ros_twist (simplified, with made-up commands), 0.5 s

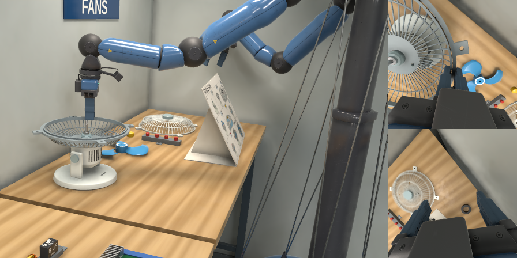R 638 -81 1134, 29 7 -96, 1 -100 -7, 94. L 436 712 1017, 0 0 -100, 80 -60 0, 11. Base. Camera -727 1434 1376, 67 -69 -27, -70 -71 8

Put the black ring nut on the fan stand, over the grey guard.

right_twist: {linear: {x: 0.000, y: 0.000, z: 0.000}, angular: {x: 0.00, y: 0.00, z: 0.00}}
right_gripper: {position: 0.094}
left_twist: {linear: {x: -0.001, y: 0.000, z: 0.001}, angular: {x: 0.00, y: 0.00, z: 0.00}}
left_gripper: {position: 0.032}
cmd_vel: {linear: {x: 0.000, y: 0.000}, angular: {z: 0.000}}
